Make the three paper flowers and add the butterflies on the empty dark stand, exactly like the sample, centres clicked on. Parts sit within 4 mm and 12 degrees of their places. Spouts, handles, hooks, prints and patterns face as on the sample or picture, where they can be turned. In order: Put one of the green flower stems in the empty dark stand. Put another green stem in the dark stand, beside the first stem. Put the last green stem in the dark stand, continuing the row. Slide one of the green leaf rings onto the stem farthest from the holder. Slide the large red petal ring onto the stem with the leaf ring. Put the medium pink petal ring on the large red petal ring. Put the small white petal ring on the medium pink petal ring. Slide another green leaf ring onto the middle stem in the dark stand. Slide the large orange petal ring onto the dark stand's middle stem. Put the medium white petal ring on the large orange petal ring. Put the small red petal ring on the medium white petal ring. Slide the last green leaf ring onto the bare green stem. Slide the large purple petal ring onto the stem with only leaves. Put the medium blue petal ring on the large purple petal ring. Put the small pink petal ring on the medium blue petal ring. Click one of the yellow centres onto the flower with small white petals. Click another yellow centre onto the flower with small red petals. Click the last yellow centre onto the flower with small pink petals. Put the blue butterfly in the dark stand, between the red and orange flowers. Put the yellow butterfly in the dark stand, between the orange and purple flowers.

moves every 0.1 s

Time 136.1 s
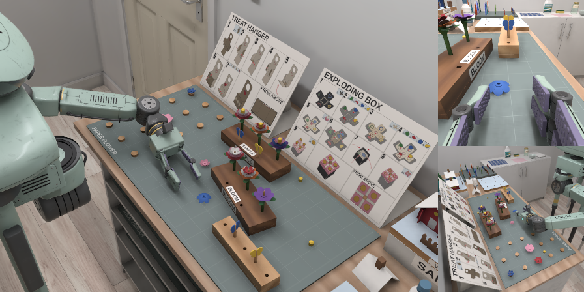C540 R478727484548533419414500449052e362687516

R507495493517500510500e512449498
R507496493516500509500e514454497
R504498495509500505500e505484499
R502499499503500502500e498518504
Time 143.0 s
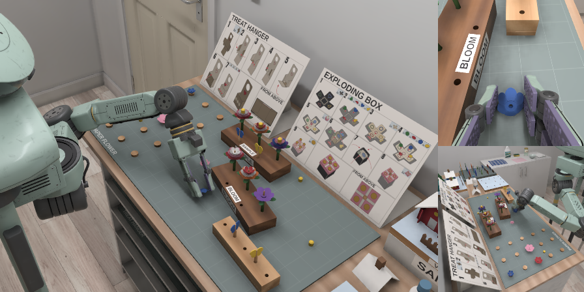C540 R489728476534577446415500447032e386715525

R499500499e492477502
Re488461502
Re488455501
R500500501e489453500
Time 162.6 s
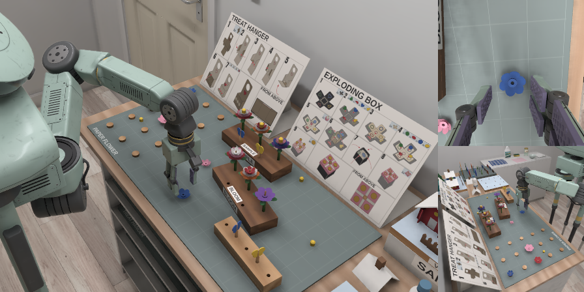C540 R476724477500600500415500448047e399664524

R500504500500508500500
R499507500500513500500
R498508499500515500500
R499508499500514500500
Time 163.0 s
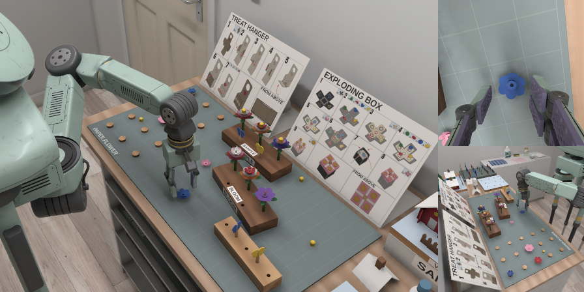C540 R476726476500600500407500464047e400667526

R499509500500508500500
R500509500500503500500
R500508500
R500507500500500500486
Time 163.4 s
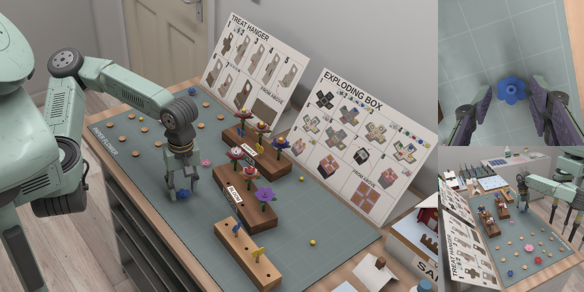C540 R476730476500600500405500468047e401670526

R500505500
R500502500
hold
R500500500
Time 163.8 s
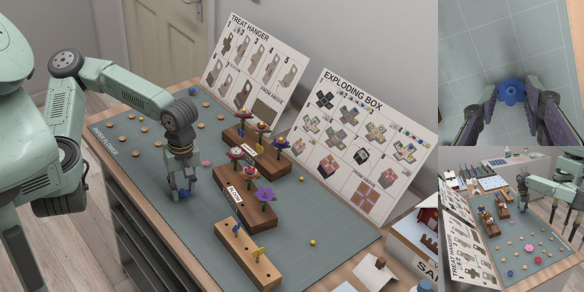C540 R476730477500600500405500468034e401670527

hold
R501498500
R503489499
R510478496500499500500
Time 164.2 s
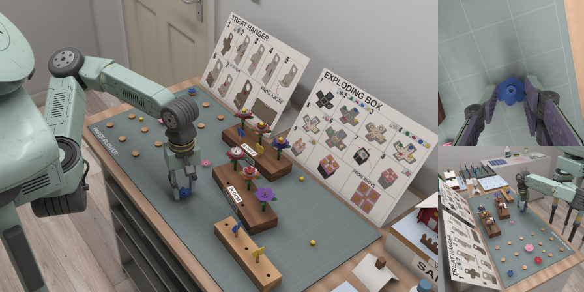C540 R477728476500600500405500468033e401670526

R524469490500498500500
R536466485500498500500
R544467482500498500500e553487493
R546471481500497500500e556494491
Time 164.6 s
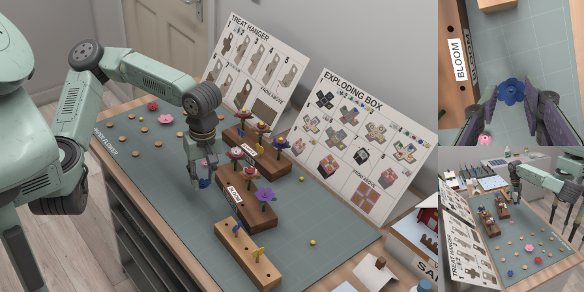C540 R492714470500600500406500465033e417662524

R548474480500497500500e554490486
R549475480500497499500e551485480
R549476480500497499500
R549479481
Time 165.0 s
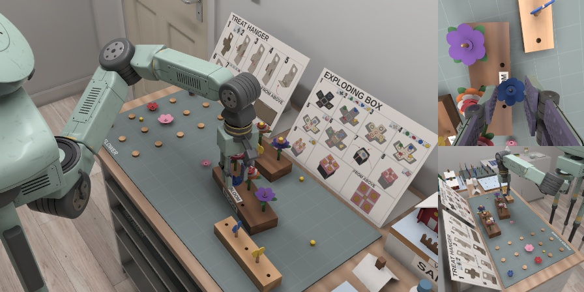C540 R513703462499600499408499461033e439657517

R547484482500498499500e547501478
R540490484501498499500e542509481
R529500488
R517506494500499499500
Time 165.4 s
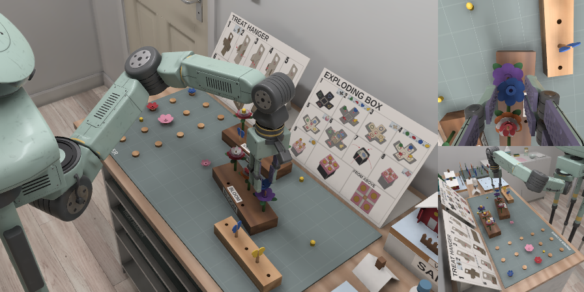C540 R527701456499600500409499459033e456658508

R507505498
hold
hold
R499503500
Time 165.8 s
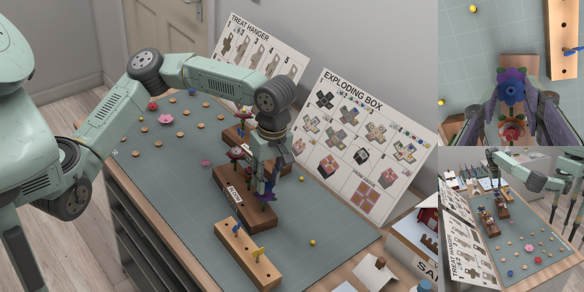C540 R528701456500600500409500459033e457659508

R499507500
R499509500
R499510500
R500509500
